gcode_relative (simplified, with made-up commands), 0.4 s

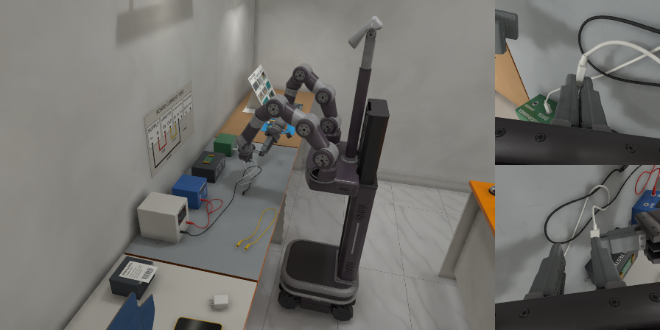R 397 -99 908, 35 64 -69, 12 70 71, 34. L 468 -29 879, 2 -64 -77, 31 73 -60, 7. Base. Camera 48 1699 1869, 21 -84 -50, -97 -25 2

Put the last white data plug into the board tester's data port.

T1 G91 G1 X-0.4 Y42.6 Z-9.3
T2 G91 G1 X-17.9 Y1.5 Z1.0 A-6.5 B2.1 C7.5 S0.0
